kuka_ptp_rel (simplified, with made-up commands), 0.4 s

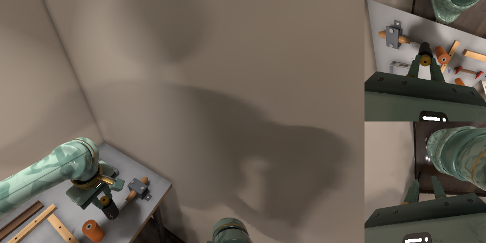R joints -12 12 -35 121 46 -127 12, 214 -120 872, 1 0 -100, -94 34 -1, 33. L joints 41 44 -57 116 98 -121 156, 368 210 991, 0 0 -100, -83 56 0, 25. Torso joints 473. Base. Camera 113 -7 1518, 74 -6 -66, -8 -100 0

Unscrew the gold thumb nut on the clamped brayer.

R: PTP_REL {A1 0.04, A2 0.00, A3 0.03, A4 -0.05, A5 0.05, A6 0.01, A7 -0.03}
L: PTP_REL {A1 0.00, A2 -0.02, A3 0.00, A4 -0.04, A5 -0.01, A6 0.00, A7 0.15}
L: GRIP(36.8)
